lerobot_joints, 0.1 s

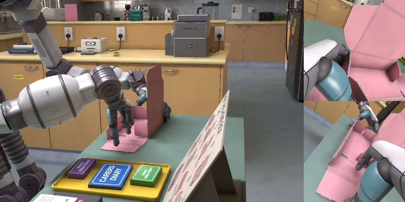R joints 24 32 -18 108 64 -78 -52, 553 -164 827, 6 3 -100, 22 97 5, 53, tips 21 8 153, 21 109 154, 8 54 93. L joints 17 30 -15 95 85 -49 3, 600 130 808, -15 -83 -54, -98 19 -1, 119, tips 20 17 149, 31 -138 147, 8 -137 152. Torso joints 540. Base. Camera 820 -1329 1269, -13 96 -26, 99 13 -2
{"right_j1.pos": 23.7, "right_j2.pos": 32.2, "right_j3.pos": -18.1, "right_j4.pos": 108.1, "right_j5.pos": 64.3, "right_j6.pos": -78.1, "right_j7.pos": -51.6, "right_grip.pos": 45, "right_thumb_x.pos": 21.1, "right_thumb_y.pos": 7.8, "right_thumb_z.pos": 153.3, "right_index_x.pos": 21.0, "right_index_y.pos": 108.8, "right_index_z.pos": 154.4, "right_middle_x.pos": 8.4, "right_middle_y.pos": 54.4, "right_middle_z.pos": 92.7, "left_j1.pos": 17.3, "left_j2.pos": 30.3, "left_j3.pos": -15.0, "left_j4.pos": 94.7, "left_j5.pos": 85.4, "left_j6.pos": -49.1, "left_j7.pos": 3.1, "left_grip.pos": 100, "left_thumb_x.pos": 20.2, "left_thumb_y.pos": 17.5, "left_thumb_z.pos": 148.7, "left_index_x.pos": 30.6, "left_index_y.pos": -137.6, "left_index_z.pos": 146.5, "left_middle_x.pos": 7.6, "left_middle_y.pos": -137.1, "left_middle_z.pos": 152.4, "t1.pos": 539.9, "forward.pos": 0.0, "left.pos": 0.0, "turn_left.pos": 0.0}

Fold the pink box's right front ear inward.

{"right_j1.pos": 23.6, "right_j2.pos": 34.2, "right_j3.pos": -17.9, "right_j4.pos": 106.5, "right_j5.pos": 71.5, "right_j6.pos": -79.9, "right_j7.pos": -60.4, "right_grip.pos": 45, "right_thumb_x.pos": 21.2, "right_thumb_y.pos": 7.9, "right_thumb_z.pos": 153.3, "right_index_x.pos": 21.0, "right_index_y.pos": 108.5, "right_index_z.pos": 154.4, "right_middle_x.pos": 8.4, "right_middle_y.pos": 54.4, "right_middle_z.pos": 92.8, "left_j1.pos": 17.5, "left_j2.pos": 30.2, "left_j3.pos": -15.3, "left_j4.pos": 94.4, "left_j5.pos": 85.4, "left_j6.pos": -49.5, "left_j7.pos": 3.1, "left_grip.pos": 100, "left_thumb_x.pos": 15.5, "left_thumb_y.pos": 1.9, "left_thumb_z.pos": 151.8, "left_index_x.pos": 30.4, "left_index_y.pos": -130.8, "left_index_z.pos": 149.0, "left_middle_x.pos": 6.6, "left_middle_y.pos": -122.3, "left_middle_z.pos": 155.1, "t1.pos": 539.6, "forward.pos": -0.1, "left.pos": 0.0, "turn_left.pos": 0.0}
